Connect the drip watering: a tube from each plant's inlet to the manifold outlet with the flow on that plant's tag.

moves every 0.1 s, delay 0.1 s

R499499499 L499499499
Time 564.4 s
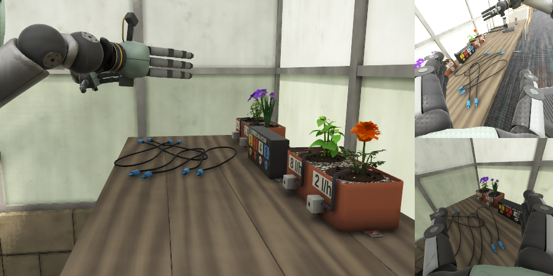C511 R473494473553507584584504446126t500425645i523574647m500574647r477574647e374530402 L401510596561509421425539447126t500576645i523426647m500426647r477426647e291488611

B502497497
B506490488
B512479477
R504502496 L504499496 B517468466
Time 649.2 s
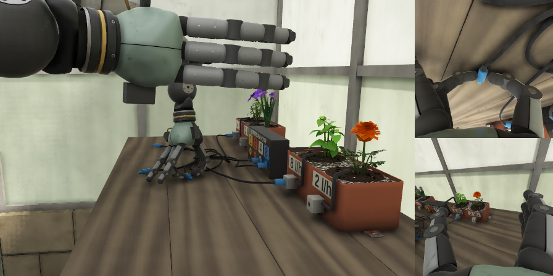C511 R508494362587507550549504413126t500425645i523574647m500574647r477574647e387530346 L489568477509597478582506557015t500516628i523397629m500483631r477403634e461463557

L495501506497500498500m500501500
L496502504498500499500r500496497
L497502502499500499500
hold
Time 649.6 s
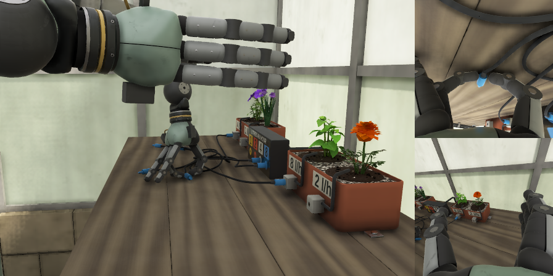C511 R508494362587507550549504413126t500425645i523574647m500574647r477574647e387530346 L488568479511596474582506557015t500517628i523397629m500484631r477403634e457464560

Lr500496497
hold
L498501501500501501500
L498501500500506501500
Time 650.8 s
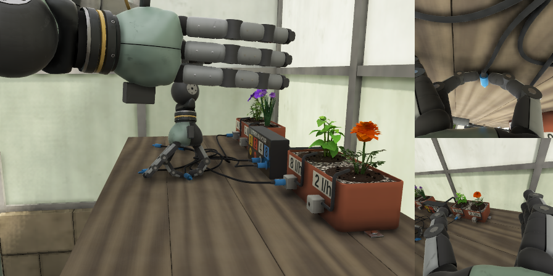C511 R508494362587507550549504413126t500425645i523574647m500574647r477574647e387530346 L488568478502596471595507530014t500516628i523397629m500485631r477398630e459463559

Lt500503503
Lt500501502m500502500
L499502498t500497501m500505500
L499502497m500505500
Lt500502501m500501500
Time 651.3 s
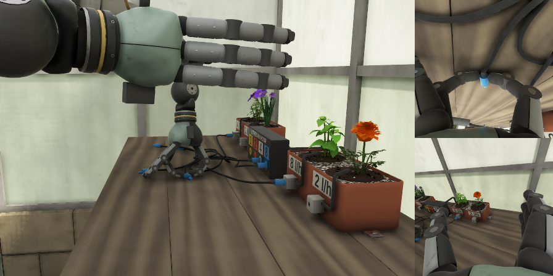C511 R508494362587507549549504413126t500425645i523574647m500574647r477574647e387530346 L488569478502596471595507530012t500515628i523397629m500486631r477398630e459463559

Lt500493496i500502501m500515490r500502502
L498501498t500484489i500504504m500528477r500505505
Lt500477483i500506505m500534467r500506505
Li500506505m500532471r500506505
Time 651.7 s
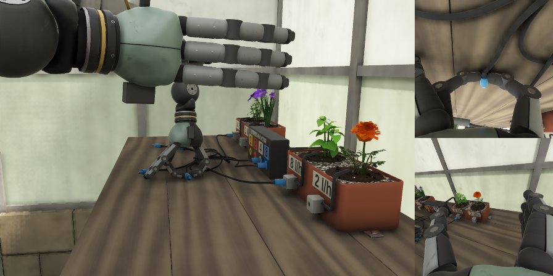C511 R508494362587507549549504413126t500425645i523574647m500574647r477574647e387530346 L488569478502596471595507530007t500514627i523400631m500489629r477401632e460463558

Lt500477483i500506505m500533471r500506505
Li500506505r500506505
Li500506505m500534470r500506504
Li500495496r500492493
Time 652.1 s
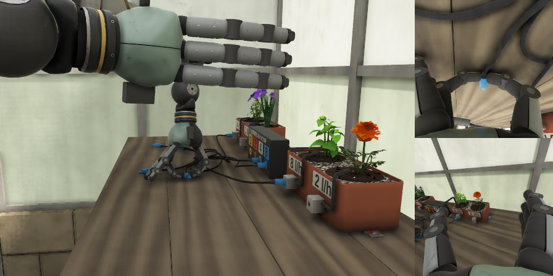C511 R508494362587507549549504413126t500425645i523574647m500574647r477574647e387530346 L487569478501596471595508529006t500513627i523403634m500489629r477408638e460463558

Li500490491r500490492
Li500487487r500490493
Li500494494m500534469r500491492
Li500501501r500493493
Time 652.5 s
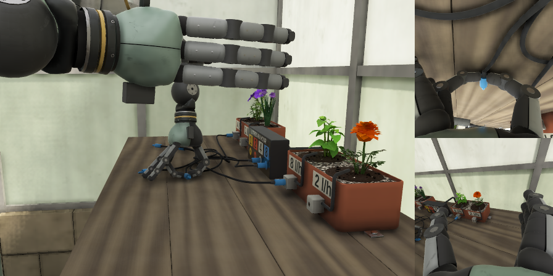C511 R508494362587507549549504413126t500425645i523574647m500574647r477574647e387530346 L487569478501596471595508529006t500513627i523395626m500489629r477404635e460463558

Li500505505r500495495
hold
hold
hold
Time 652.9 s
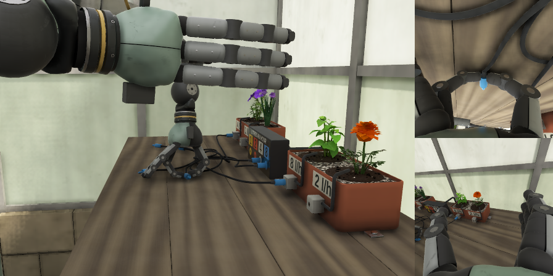C511 R508494362587507549549504413126t500425645i523574647m500574647r477574647e387530346 L487569478502596471595507530006t500513627i523397628m500489629r477397628e460463558

hold
L500493501500499500500
L502484502500497500500
L506478506500491501500e496486505
L511478512500484502500
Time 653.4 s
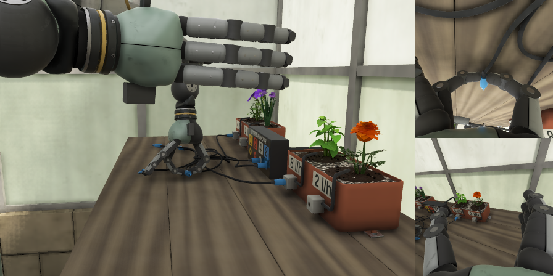C511 R508494362587507549549504413126t500425645i523574647m500574647r477574647e387530346 L488564478503596471594507533006t500513627i523397629m500489629r477397628e459460560

L516482517500478502500
L519487521500475502500
L520492521499474502500
L520496520499474502500
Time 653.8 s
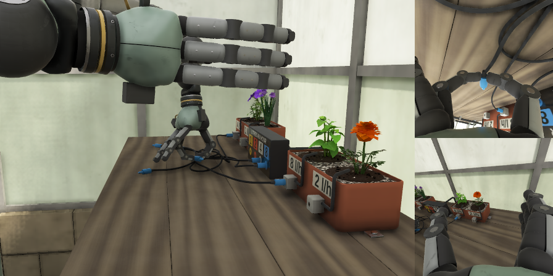C511 R508494362587507550549504413126t500425645i523574647m500574647r477574647e387530346 L495558485508596473580510559006t500513627i523397629m500489629r477397628e455457563

L519499520499474502500
L519500520500475502500
L519501520499474501500e498498501
L519502520499474501500e498500501
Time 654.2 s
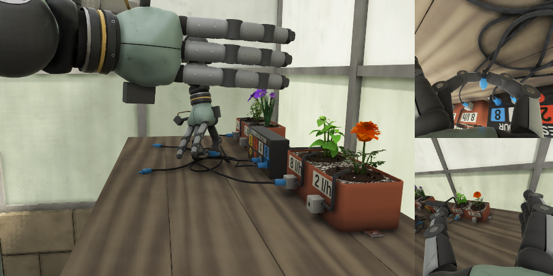C511 R508494362587507550549504413126t500425645i523574647m500574647r477574647e387530346 L504557494515596476552513585006t500513627i523397629m500489629r477397628e451457565

L521503521499474501500e499501501
L522504521498475501500
L523506519498477501500
L523508517499480501500
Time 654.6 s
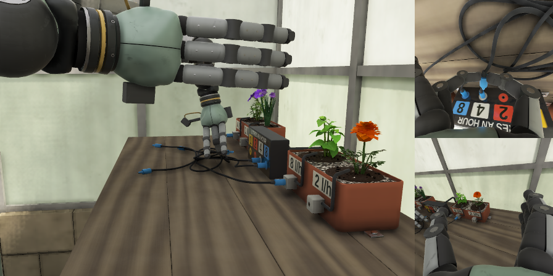C511 R508494362587507549549504413126t500425645i523574647m500574647r477574647e387530346 L515559504522596481511517598006t500513627i523397629m500489629r477397628e451458565

L519509512500487500500
L514508507500494499500
L508504503
L502501501
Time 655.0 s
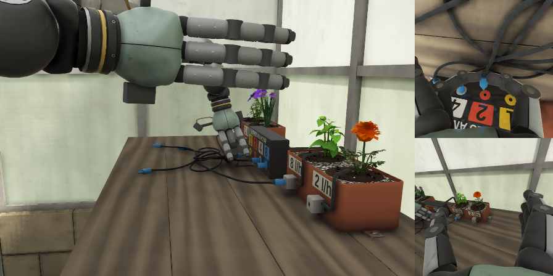C511 R508494362587507549549504413126t500425645i523574647m500574647r477574647e387530346 L523563509525596485494517598006t500513627i523397629m500489629r477397628e454460563

hold
hold
hold
L503499501500502503500
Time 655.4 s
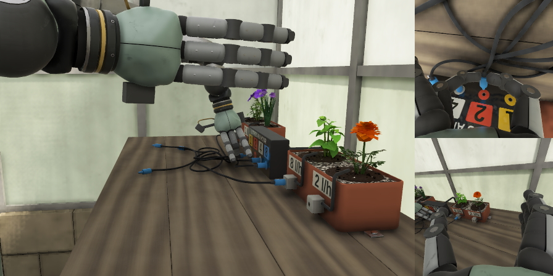C511 R508494362587507549549504413126t500425645i523574647m500574647r477574647e387530346 L523563509525596485494517598006t500513627i523397629m500489629r477397628e454460563

L507498503500503506500
L509498503500503506500
L508499502500503504500
L507499501
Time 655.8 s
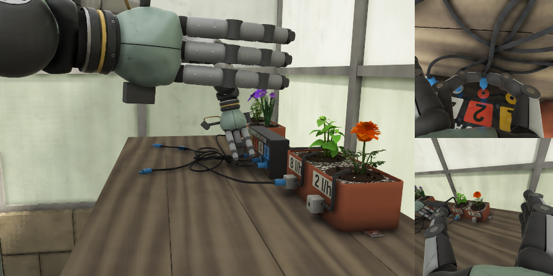C511 R508494362587507549549504413126t500425645i523574647m500574647r477574647e387530346 L526563510517597484496517598006t500513627i523397629m500489629r477397628e458460560

L507498501
L506498501
L505499501500500500500
L505499500
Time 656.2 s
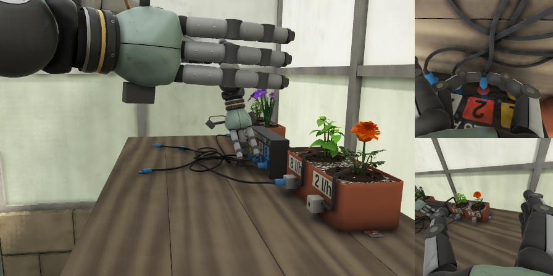C511 R508494362587507549549504413126t500425645i523574647m500574647r477574647e387530346 L529563510516597483497517598006t500513627i523397629m500489629r477397628e460460558

L505499500
L507498501
L509497501
L511497501
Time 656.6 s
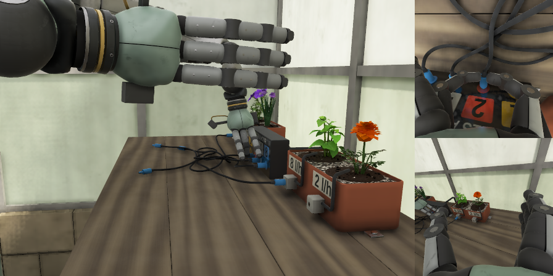C511 R508494362587507550549504413126t500425645i523574647m500574647r477574647e387530346 L531563510516597483497517598006t500513627i523397629m500489629r477397628e462460557

L512496501
L514496502
L516496502
hold
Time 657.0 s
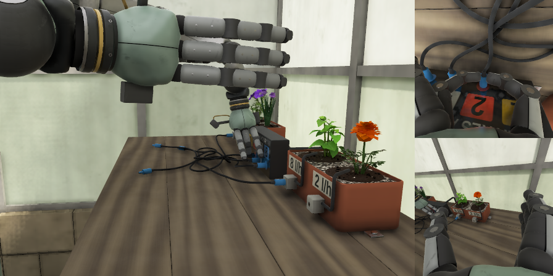C511 R507494362587507550549504413126t500425645i523574647m500574647r477574647e387530346 L532563511515597484497517599006t500512627i523397629m500489630r477397628e463460556

hold
hold
L506497501
L500499500
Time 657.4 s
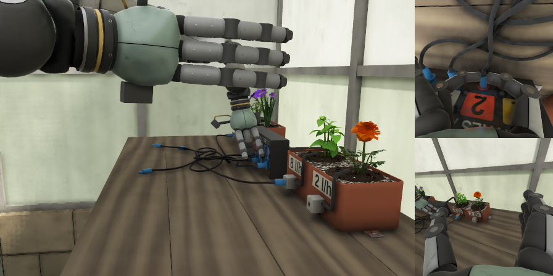C511 R507494362587507550549504413126t500425645i523574647m500574647r477574647e387530346 L532563510516597484497517599006t500512627i523397629m500489630r477397628e463460556

L497500499
L495500499
hold
hold
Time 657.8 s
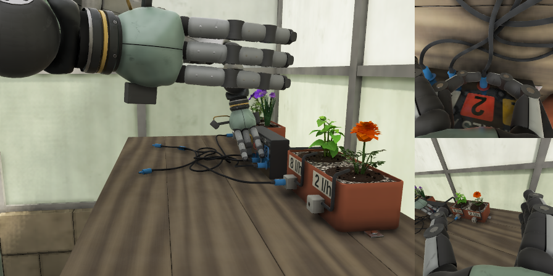C511 R508494362587507549549504413126t500425645i523574647m500574647r477574647e387530346 L532563510517597484497517598006t500512627i523397629m500489630r477397628e462460557

L498499499t500483487m500528478
L499499499t500494496m500512494
Lt500501500m500501500
Lm500500501
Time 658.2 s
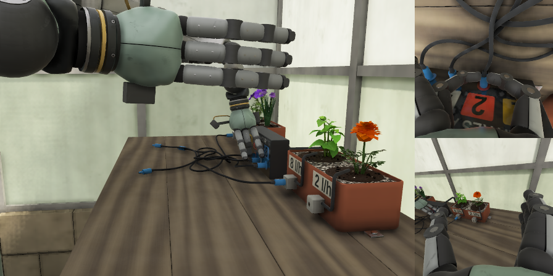C511 R508494362587507549549504413126t500425645i523574647m500574647r477574647e387530346 L532563510516597484497517598008t500514628i523397629m500488630r477397628e462460557

L497499500m500500499
L496497500t500500499m500500499e501495500
L492491499t500503499m500498499
L487485498
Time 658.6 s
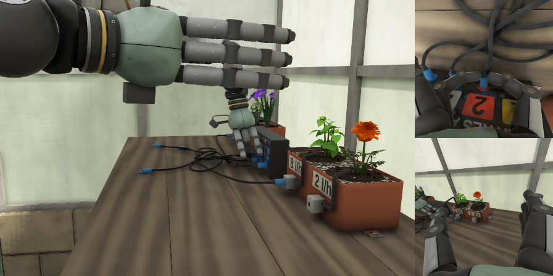C511 R508494362587507549549504413126t500425645i523574647m500574647r477574647e387530346 L531561510516597484497517598010t500515627i523397629m500487630r477397628e461458558

L482483497500504499500t500502500
L479484495500510498500t500501501r500500501
L474487494500518497500
L471490493500525495500t500500502m500499501
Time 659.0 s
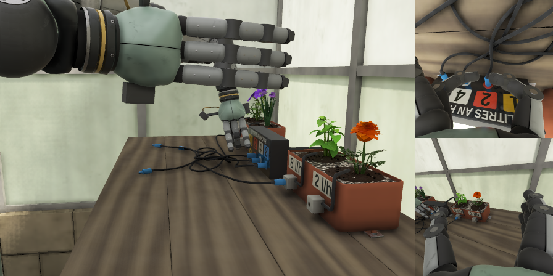C511 R508494362587507550549504413126t500425645i523574647m500574647r477574647e387530346 L522555508517597481512517598014t500517628i523397629m500485630r477396628e455455563

L470492492499529494500
L471493491498531494500t500500501
L472495491498532494500
L473497492497531495500e483497508
